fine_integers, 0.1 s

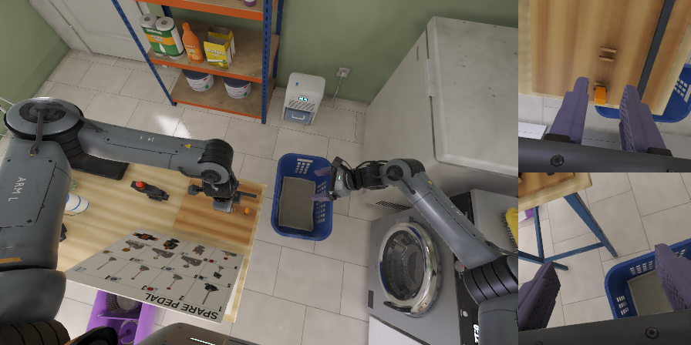R 498 -137 94, -3 65 -76, 99 -8 -11, 94. L 353 146 139, 0 0 -100, 100 -1 0, 33. Base. Camera 214 13 844, 35 8 -93, 23 -97 0
49828,-13664,9422,-18903,-16765,-5897,9400,35339,14607,13880,-22261,-22117,-3,3278,0,0,0

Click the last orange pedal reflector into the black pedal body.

49815,-13642,9426,-18901,-16763,-5899,9400,35516,9926,12280,-22274,-22125,10,3278,-2,2,0
